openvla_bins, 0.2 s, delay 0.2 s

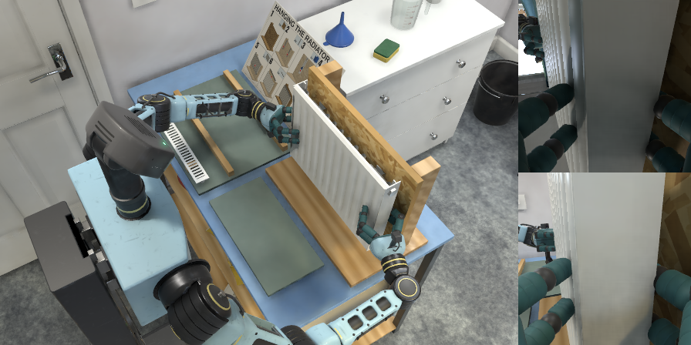R 301 99 1377, -19 -84 52, 98 -16 10, 40, tips 18 -30 129, 19 26 130, -19 24 129, -19 -32 130. L 125 -126 1575, 80 41 -43, 59 -64 49, 44, tips 19 30 129, 19 -31 131, -19 -30 131, -19 30 130. Base. Camera 1415, -2 -60 -80

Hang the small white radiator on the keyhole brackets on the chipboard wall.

128 131 132 128 128 128 57 128 128 128 128 128 128 128 128 128 128 128 128 128 131 132 128 128 128 67 128 128 128 128 128 128 128 128 128 128 128 128 128 128 128
